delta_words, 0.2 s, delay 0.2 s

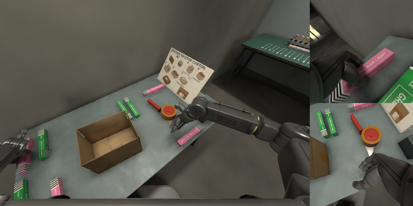R 92 556 285, -53 68 -50, 12 65 75, 40, tips 13 13 105, 18 65 105, 4 65 105, -10 66 102, -23 68 91. L -732 678 195, -10 97 22, 93 2 36, 29, tips 13 -18 104, 17 -59 105, 3 -58 105, -11 -56 102, -23 -74 92. Base. Head 0 50. Camera 705, 0 77 64, 100 0 0

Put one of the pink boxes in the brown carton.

R right 0 close 1t500500500i500500500m500500500r500500500l500500500 L left 1 up 10 close 15t501487497i500508498m500504499r500503499l500498500 B500500500
